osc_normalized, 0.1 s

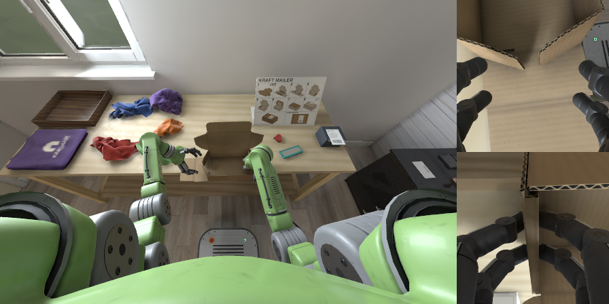R 481 -128 855, 34 0 -94, -2 100 0, 2, tips 18 -9 146, 18 9 145, -18 10 145, -18 -9 145. L 483 173 870, 0 -61 -79, -99 12 -10, 85, tips 18 50 147, 18 -50 147, -18 -50 147, -18 51 147. Base. Head 0 58. Camera 99 0 1599, 53 0 -85, -1 -100 0

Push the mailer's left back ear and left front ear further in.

[0.000, 0.000, 0.000, 0.000, 0.000, 0.000, 1.00, 0.000, 0.000, 0.000, 0.000, 0.000, 0.000, 0.000, 0.000, 0.000, 0.000, 0.000, 0.000, 0.000, -0.032, -0.052, -0.017, 0.046, 0.056, -0.35, 0.000, 0.000, 0.000, 0.000, 0.000, 0.000, 0.000, 0.000, 0.000, 0.000, 0.000, 0.000, 0.000, 0.000, 0.000, 0.000, 0.000]
